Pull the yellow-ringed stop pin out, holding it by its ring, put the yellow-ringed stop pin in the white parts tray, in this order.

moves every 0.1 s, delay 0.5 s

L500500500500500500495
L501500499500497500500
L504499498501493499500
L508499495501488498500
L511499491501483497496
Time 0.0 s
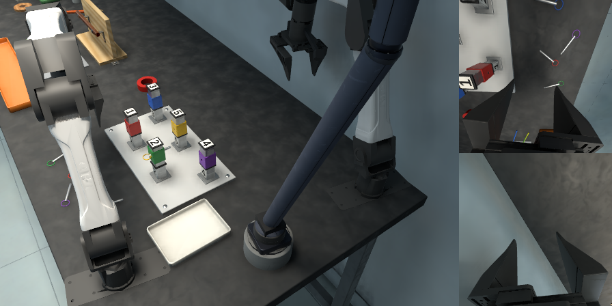C543 R548651497500600496408499462075 L412652441501600499407501462075

L512498490501480498500
L512498491501480498500
L513498492501479498500
L514498492500479497495
L514498491500479497500
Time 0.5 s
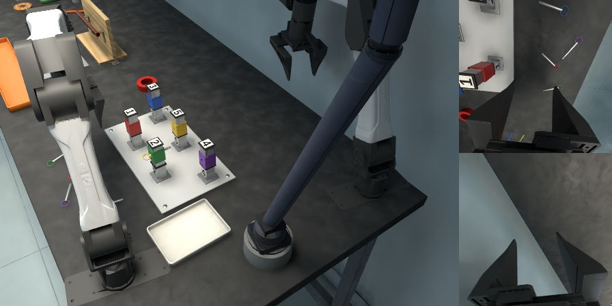C543 R548651497500600496408499462075 L415652440504600499414503450066

L513499491501479497500
L513499491501479497500
L514499491501479497496
L514498491500479497500
L515498491500479497500
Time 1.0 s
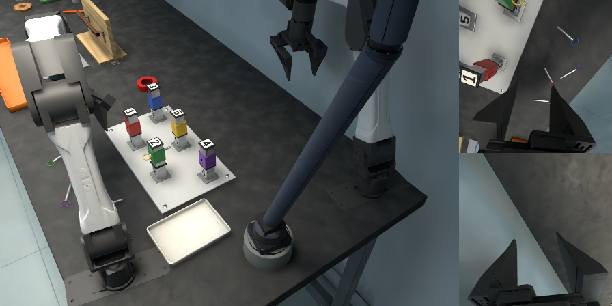C543 R548651497500600496408499462075 L421652436508600499433504426061

L516499492500479498500
L517499491500479498496
L517499492501479497500
L518499492501479497497
L518500492500480497500
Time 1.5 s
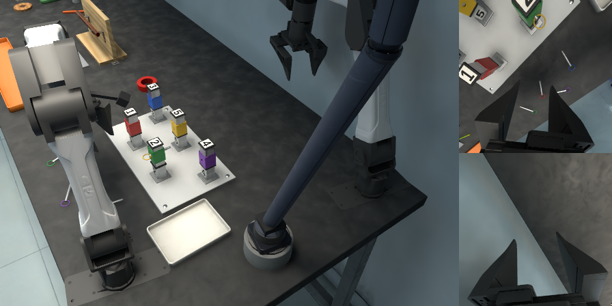C543 R548651497500600496408499462075 L427653431512599500461505408057

L517500492500480497500
L517500492500480497500
L517500491500480497496
L516501492500481497500
L514501492500482497500
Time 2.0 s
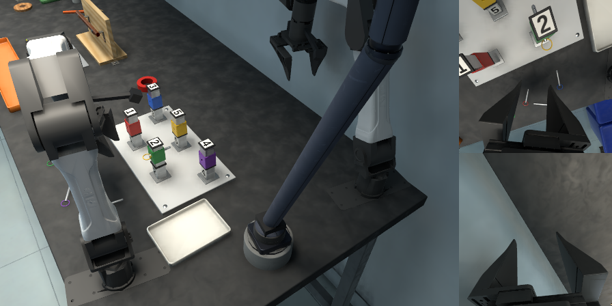C543 R548651497500600496408499462075 L436653426516599504500504400050

L513501493501485497500
L511501494501487498500
L509500495500490498500
L507500497500492499500
L506500498501495499500
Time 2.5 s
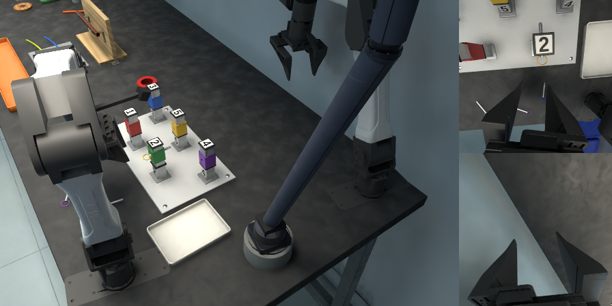C543 R548651497500600496408499462075 L442653422518598507529502404046

hold
hold
hold
hold
L503502504499500502497
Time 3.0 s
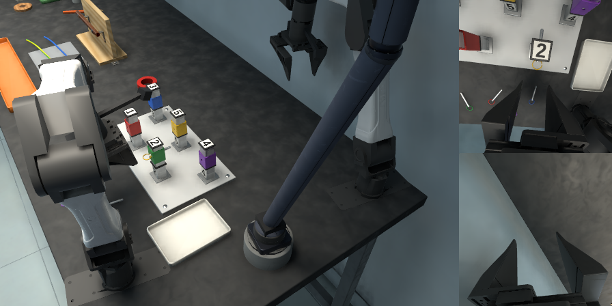C543 R548651497500600496408499462075 L445653420518598510547500412046

L504504508499501504500
L507507511498502506500
L508507514498502507496
L510507515499502507500
L509506514499501505500
L507504511
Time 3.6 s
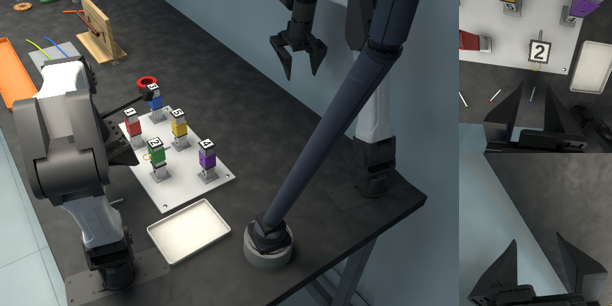C543 R548651497500600496408499462075 L446654420517598509547500412043

L505502509500500502500
L503501507501500502500
L501500506501500502497
hold
hold
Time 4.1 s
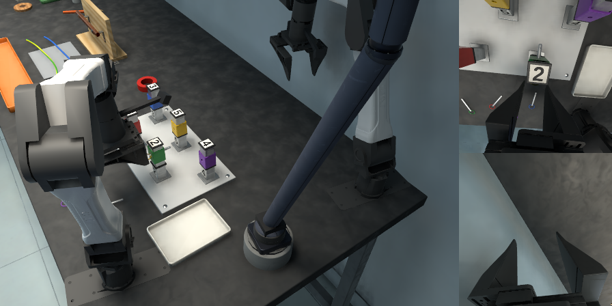C543 R548651497500600496408499462075 L451658424509599504545500410039

hold
hold
hold
L501498504501500501492
L501497503500500501464
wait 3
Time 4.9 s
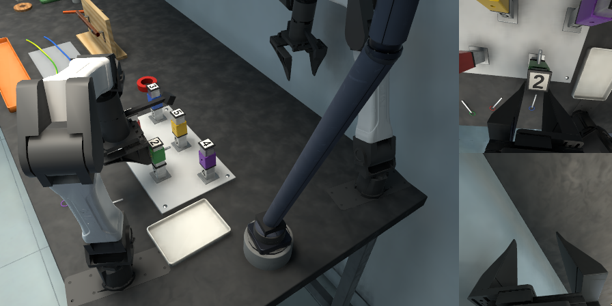C543 R548651497500600496408499462075 L452659425508600504545500410036

L499498501500500501500
L492502491496500505500
L483505479491499509500
L477508469487499512500
L470510460484499514500
L467510457484499514500
L465509456
L466508458486499512500
L467507461488499510500
L466505465491499507500
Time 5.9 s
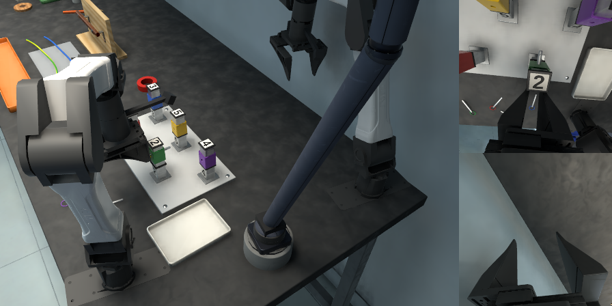C543 R548651497500600496408499462075 L451659424507600502545499411018

L468502470495499504500
L475500477498500500500
L484498485501501498500
L492498489501501497500
hold
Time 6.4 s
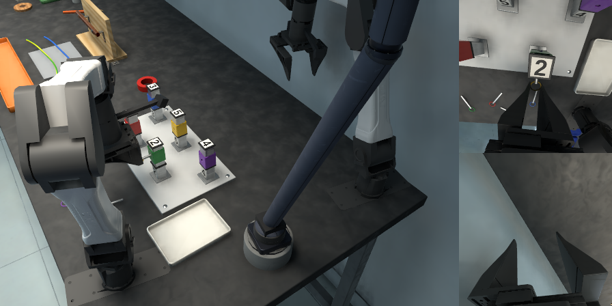C543 R548651497500600496408499462075 L447659421507600503545500411018

hold
hold
L509500491498504500500
L518500488499510501500
L528501483498515502500
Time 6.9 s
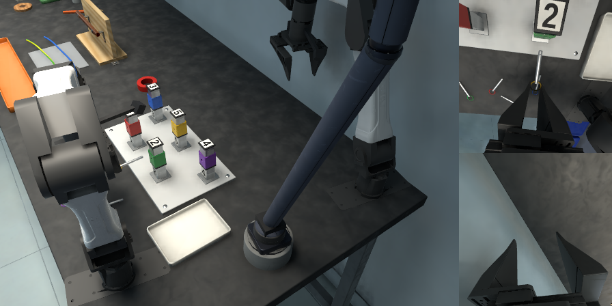C543 R548651497500600496408499462075 L437658416508599506545502410018

L535502478497519502500
L538503475495520502500
L536504474495520502500
L535505475496520502500
L535507475496520502500
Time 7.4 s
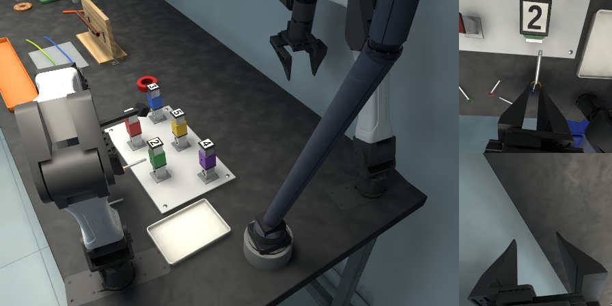C543 R548651497500600496408499462075 L442658413508600505535501406018

L535509477496520502500
L535511478496519503500
L535514479496519503500
L532518480496516502500
L524524484496513501500
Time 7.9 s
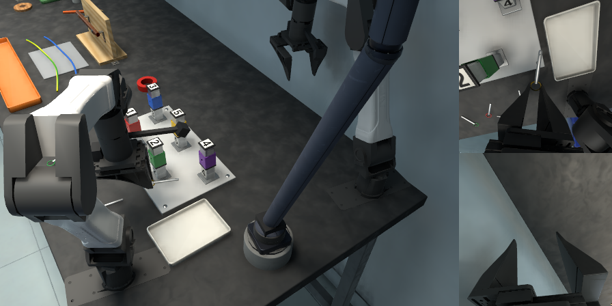C543 R548651497500600496408499462075 L460659403506600497501497400018

L516527488497509501500
L509525492
L504520495499502500500
L501513498
hold
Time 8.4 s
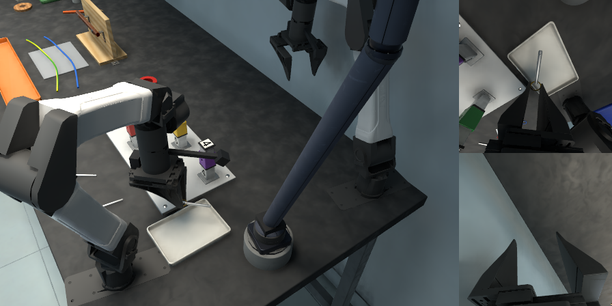C543 R548651497500600496408499462075 L476664394503600491474492404018

hold
hold
hold
L501507498
L501511498
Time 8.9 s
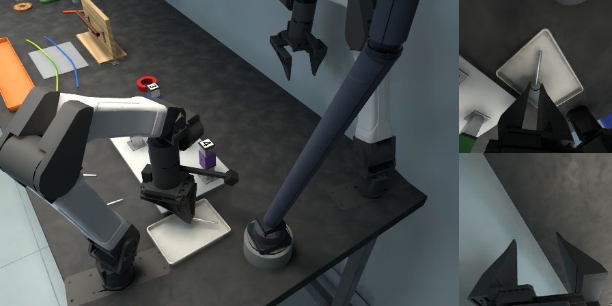C543 R548651497500600496408499462075 L478673392501599490468491406018

L500512497
L501510498499500500510
hold
hold
hold
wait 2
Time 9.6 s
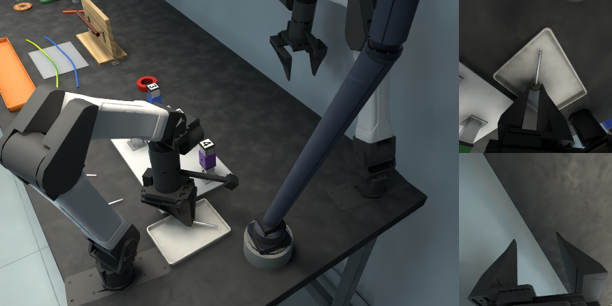C543 R548651497500600496408499462075 L478676392501599490468490406018

L501501498
L501493499500501499500
L502483500501501499500
L502470502
L503462503502500498540
L503460501502500498540
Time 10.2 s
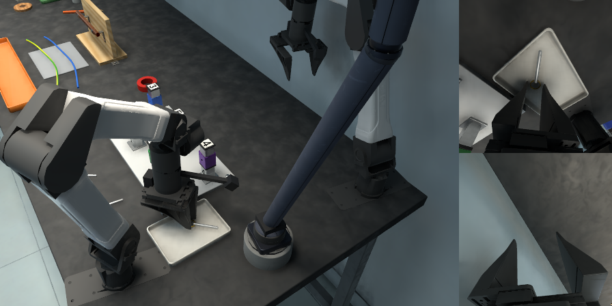C543 R548651497500600496408499462075 L479677392501599489469490406028

L502463499501500499530
L501469499
L501474499
L501484499
L502491500
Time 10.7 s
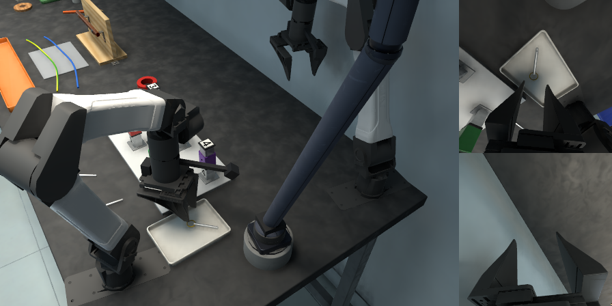C543 R548651497500600496408499462075 L478666392501599490468491406051

L502495500
hold
hold
hold
hold
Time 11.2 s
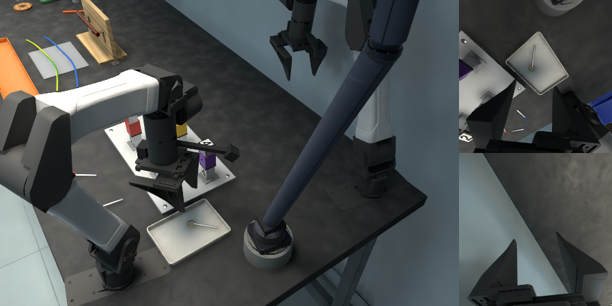C543 R548651497500600496408499462075 L478656392501599490468491406070

hold
hold
hold
hold
hold
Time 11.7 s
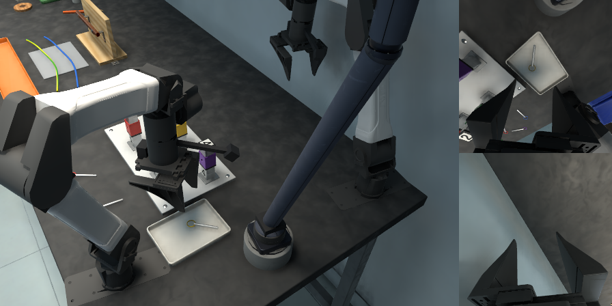C543 R548651497500600496408499462075 L478656392501599490468491406070

hold
hold
hold
hold
hold
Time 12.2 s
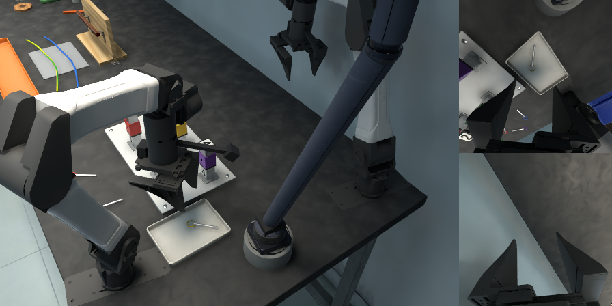C543 R548651497500600496408499462075 L478656392501599490468491406070

done
